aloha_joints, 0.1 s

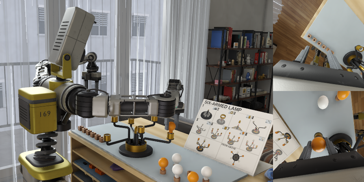R joints 89 38 -82 79 89 -97 141, 522 -211 170, -1 1 -100, -99 16 2, 43. L joints 117 71 -98 106 -77 105 -118, 391 349 267, 0 1 -100, 43 -90 0, 60. Torso joints 442. Base. Camera -500 -1215 613, 61 77 -18, 79 -62 3
[2.046, 1.232, -1.702, 1.843, -1.335, 1.835, -2.064, 0.55, 1.550, 0.655, -1.428, 1.384, 1.548, -1.699, 2.455, 0.39, 0.442, 0.000, 0.000, 0.000]

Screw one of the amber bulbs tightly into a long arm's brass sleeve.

[2.046, 1.232, -1.702, 1.843, -1.335, 1.835, -2.064, 0.55, 1.538, 0.653, -1.408, 1.385, 1.535, -1.710, 2.874, 0.37, 0.442, 0.000, 0.000, 0.000]
